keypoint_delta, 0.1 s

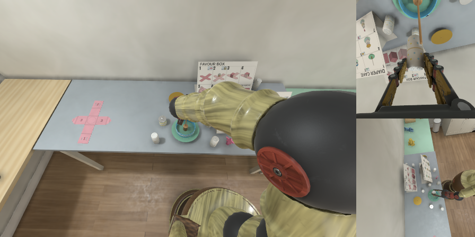R 79 632 488, 26 73 63, -93 0 37, 43. Base. Camera 1779, 0 85 52, 100 0 0

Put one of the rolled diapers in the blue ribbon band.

R500504500491501503508501496 B500500500
